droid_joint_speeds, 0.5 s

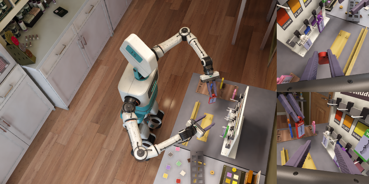R joints 75 58 -83 106 107 -23 -28, 567 -84 244, 48 78 -40, 85 -53 -2, 70. L joints 105 54 -104 103 104 -46 -9, 554 134 239, 37 -52 -77, -82 -58 0, 27. Torso joints 383. Base. Camera 590 -928 1897, -29 47 -83, 93 35 -13

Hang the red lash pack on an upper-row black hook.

[-0.36, -0.24, 0.46, -0.47, 0.75, -0.81, -1.18, 0.45, -0.18, -0.39, 0.18, -0.30, 0.41, -0.16, -0.72, 0.81, 0.000, 0.000, 0.000, 0.000]
